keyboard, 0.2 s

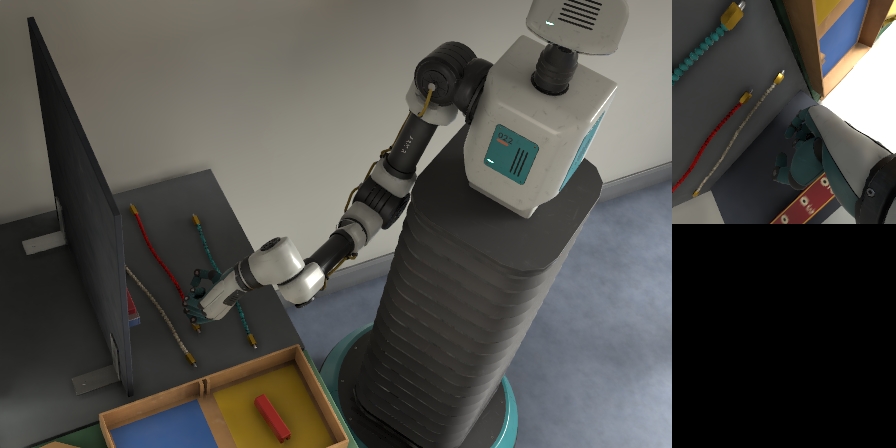R -90 1560 1069, -82 37 44, -21 53 -82, 14, tips 17 27 106, 17 67 107, 6 44 75, -10 40 66, -22 39 60. Base. Camera 1681, 10 77 63, 99 -13 0

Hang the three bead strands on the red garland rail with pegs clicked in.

> a1 f10 s4 k9 e6 l7
